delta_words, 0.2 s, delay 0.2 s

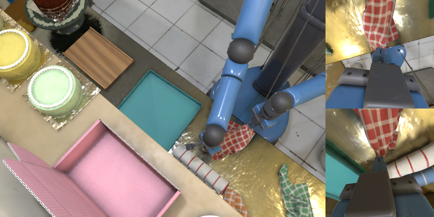R 129 1190 232, -1 100 0, 46 0 -89, 2. L 324 1164 322, -22 97 -10, -39 1 92, 2. Base. Camera 2078, -5 94 33, 100 5 0

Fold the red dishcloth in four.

R right 4 up 54 away 22 tipnear 3 cw 11 tipright 1 close 1 L right 19 up 39 near 17 tipnear 4 cw 11 tipright 1 open 1 B500500500
